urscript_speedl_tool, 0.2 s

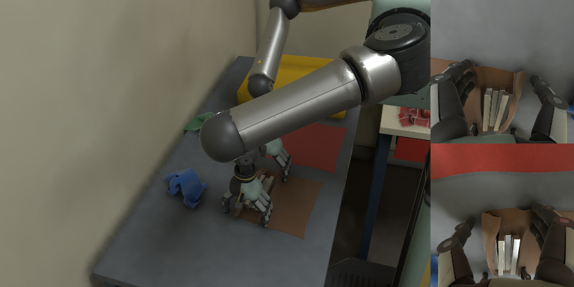R 99 980 1114, -1 100 -1, 94 0 -35, 105, tips 0 -61 145, 23 60 147, 0 61 146, -23 60 147. L 20 980 928, -1 100 1, -94 -1 34, 104, tips 0 61 145, 23 -61 146, 0 -60 146, -23 -60 146. Base. Camera 998, -4 61 79, 100 7 0

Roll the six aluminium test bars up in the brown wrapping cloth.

speedl(in_tool([0.000, 0.008, -0.018, 0.27, -0.02, 0.00]), a=5) # right
rq_move(47) # right
set_thumb([0.000, 0.000, 0.000]) # right
set_index([0.000, 0.000, 0.000]) # right
set_middle([0.000, -0.005, 0.004]) # right
set_ring([0.000, 0.000, 0.000]) # right
speedl(in_tool([0.000, -0.008, -0.012, -0.24, -0.01, 0.00]), a=5) # left
rq_move(46) # left
set_thumb([0.000, 0.000, 0.000]) # left
set_index([0.000, 0.000, 0.000]) # left
set_middle([0.000, 0.000, 0.000]) # left
set_ring([0.000, 0.000, 0.000]) # left
set_base([0.000, 0.000, 0.00])
